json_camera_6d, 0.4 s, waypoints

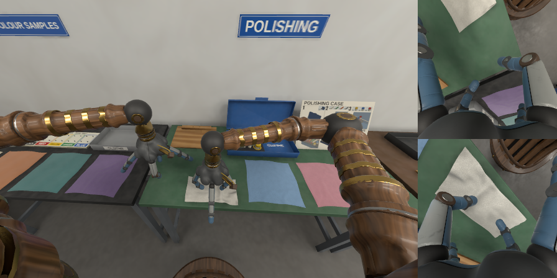R 14 224 649, 0 75 66, -100 -3 3, 70, tips 0 -44 179, 146 0 157, 0 45 179, -146 0 158. L -226 126 634, 0 75 66, 22 65 -73, 70, tips 0 45 179, 146 0 158, 0 -44 179, -146 0 158. Base. Camera 1493, 0 -75 -66
{"right": {"position": [0.014, 0.224, 0.649], "rotation": [-0.042, 0.663, -0.748, -0.999, -0.026, 0.034], "gripper": 0.070, "thumb": [0.000, -0.044, 0.179], "index": [0.146, 0.000, 0.157], "middle": [0.000, 0.045, 0.179], "ring": [-0.146, 0.000, 0.158]}, "left": {"position": [-0.226, 0.126, 0.634], "rotation": [0.976, -0.144, 0.161, 0.216, 0.649, -0.730], "gripper": 0.070, "thumb": [0.000, 0.045, 0.179], "index": [0.146, 0.000, 0.158], "middle": [0.000, -0.044, 0.179], "ring": [-0.146, 0.000, 0.158]}, "base": [0.000, 0.000, 0.000]}

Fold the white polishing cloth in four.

{"right": {"position": [0.014, 0.247, 0.667], "rotation": [-0.042, 0.662, -0.748, -0.999, -0.026, 0.032], "gripper": 0.070, "thumb": [0.000, -0.044, 0.179], "index": [0.146, 0.000, 0.157], "middle": [0.000, 0.044, 0.179], "ring": [-0.146, 0.000, 0.157]}, "left": {"position": [-0.226, 0.127, 0.634], "rotation": [0.976, -0.142, 0.162, 0.216, 0.649, -0.730], "gripper": 0.069, "thumb": [0.000, 0.044, 0.179], "index": [0.145, 0.000, 0.158], "middle": [0.000, -0.045, 0.179], "ring": [-0.146, 0.000, 0.157]}, "base": [0.000, 0.000, 0.000]}
